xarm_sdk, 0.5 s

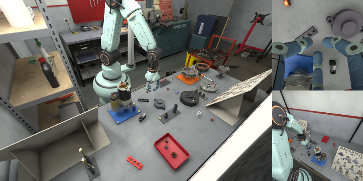R 308 143 114, 1 0 -100, 97 -25 1, 21, tips 0 -18 146, 16 9 147, -16 9 147. Base. Camera 802 -302 658, -64 41 -65, 55 84 -1
arm.set_servo_cartesian([307.6, 143.2, 114.0, 179.6, 0.2, 75.3])
arm.set_gripper_position(124)
arm.move_thumb(0.0, -18.4, 146.5)
arm.move_index(15.7, 9.1, 146.6)
arm.move_middle(-16.0, 9.4, 146.5)
base.move(0.0, 0.0, 0.0)

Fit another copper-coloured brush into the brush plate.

arm.set_servo_cartesian([225.2, 177.0, 77.1, 180.1, -0.1, 85.2])
arm.set_gripper_position(127)
arm.move_thumb(0.0, -18.3, 146.4)
arm.move_index(15.7, 8.6, 146.0)
arm.move_middle(-16.1, 9.4, 146.5)
base.move(-0.1, 0.1, 0.0)
